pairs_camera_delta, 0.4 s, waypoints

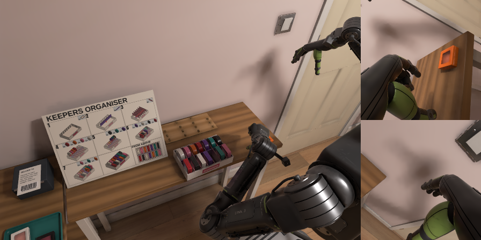R 544 -234 1032, 1 73 69, -54 -58 61, 96, tips 15 -12 123, 21 106 124, 4 106 125, -13 107 122, -28 104 102. L 313 85 1025, -20 31 93, -53 77 -37, 45, tips 15 -6 124, 15 -88 125, 7 -44 74, -10 -40 66, -21 -39 60. Base. Camera 1621, -1 -73 -69

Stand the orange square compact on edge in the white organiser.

R: position x=+0 y=+0 z=+0 rotation rx=+0.1 ry=+0.0 rz=+0.0 | L: position x=+54 y=-6 z=+20 rotation rx=+7.8 ry=-1.5 rz=+24.9 grip=+1 thumb thumb_x=+0 thumb_y=+0 thumb_z=+0 index index_x=+0 index_y=+0 index_z=+0 middle middle_x=+0 middle_y=+0 middle_z=+0 ring ring_x=+0 ring_y=+0 ring_z=-1 little little_x=+0 little_y=+0 little_z=+0 | base forward=+0 left=+0 turn_left=+0.0
